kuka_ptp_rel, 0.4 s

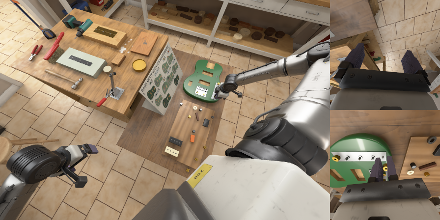R joints 1 94 -59 107 71 -34 -11, 226 -564 95, 0 0 -100, -59 81 0, 14. L joints 62 56 -67 128 77 -99 68, 400 239 315, 0 0 -100, 0 100 0, 94. Torso joints 415. Base. Camera 201 -36 807, 26 -23 -94, -66 -75 0

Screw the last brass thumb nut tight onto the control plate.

R: PTP_REL {A1 0.02, A2 -1.69, A3 0.34, A4 -3.44, A5 2.50, A6 0.06, A7 -5.26}
R: GRIP(0.0)
L: PTP_REL {A1 0.00, A2 -0.07, A3 -0.01, A4 -0.03, A5 -0.03, A6 0.01, A7 0.03}
